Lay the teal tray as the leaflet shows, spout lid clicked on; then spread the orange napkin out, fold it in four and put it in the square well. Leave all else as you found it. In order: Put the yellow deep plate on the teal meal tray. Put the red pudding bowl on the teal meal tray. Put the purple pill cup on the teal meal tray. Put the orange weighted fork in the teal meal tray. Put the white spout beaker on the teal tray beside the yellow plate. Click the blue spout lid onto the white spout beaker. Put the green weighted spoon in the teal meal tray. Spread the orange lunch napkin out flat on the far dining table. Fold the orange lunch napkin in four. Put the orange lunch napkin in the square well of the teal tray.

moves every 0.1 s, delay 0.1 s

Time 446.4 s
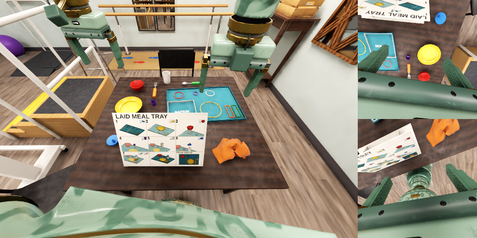C552 R534550318501600500599499486110e598498285 L441548350500600500401500514110e408479287 E508552

hold
hold
R499499499
R497500498500501502500
R493500497499502505500
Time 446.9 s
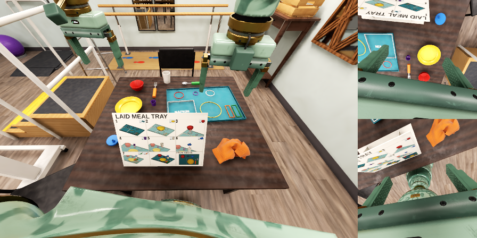C552 R533550317500600500599500485110e598498285 L441548350500600499401500514110e408479287 E508552

R489501495497503508500e504504500
R485501493495505510500e503505501
R481500492494507513500e504508502
R476499491492509516500e508511501
R473496489490511519500e509513501
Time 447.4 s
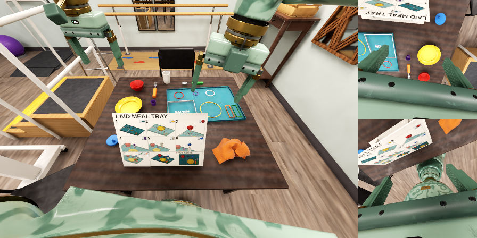C552 R524551314479598492595518474110e600502286 L441548350500600499401500514110e408479287 E508552

R470492488488513521500e509514501
R467487488485515523500e510516501
R466481489482518525500e510518501
R466473491478521527500e513522500
R468466495473523529500e513522499
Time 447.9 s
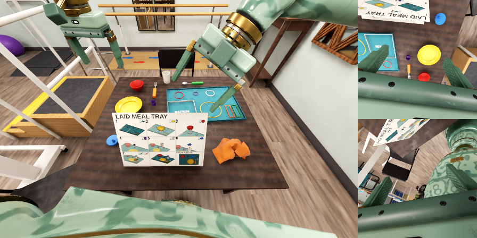C552 R507543309438576479569540440110e605510286 L441548350500600499401500514110e408479287 E508552

R471458501469525530500e514525498
R477452509464527530500e513526498
R485447519458528531500e514526496
R496446529454528532500e513526495
R508449540450528532500e514527493
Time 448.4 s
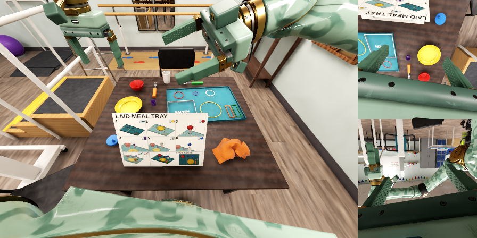C552 R497518315403519487514506401110e612522284 L441547350500600499401500514110e408479287 E508552

R521455550445528533500
R533467558442526533500
R544481564440525533500
R553498568437525534500
R560518565436524535500
